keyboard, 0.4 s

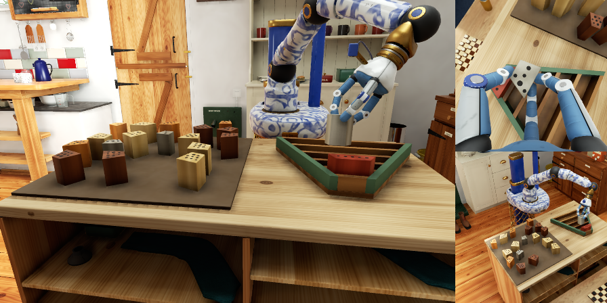R 257 131 650, -63 77 -10, 16 26 95, 28, tips 0 -40 147, 10 8 148, -11 8 148. Base. Camera 285, -1 30 95, 100 2 0

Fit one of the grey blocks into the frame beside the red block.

> x15 B 0 44 0.0
